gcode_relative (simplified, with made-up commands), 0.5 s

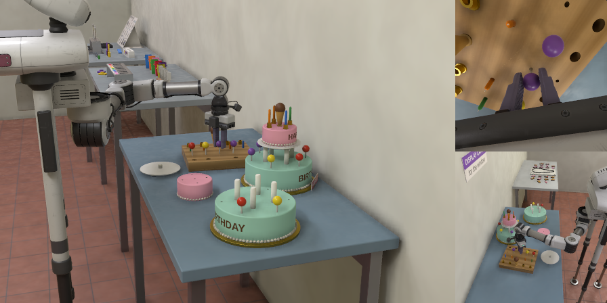R 724 236 74, -1 0 -100, 55 -83 0, 25. Base. Camera 147 -1759 709, 28 91 -30, 96 -29 0

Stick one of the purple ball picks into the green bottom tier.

G91 G1 X-3.3 Y-19.9 Z79.4 A0.0 B0.0 C0.0 S14.6
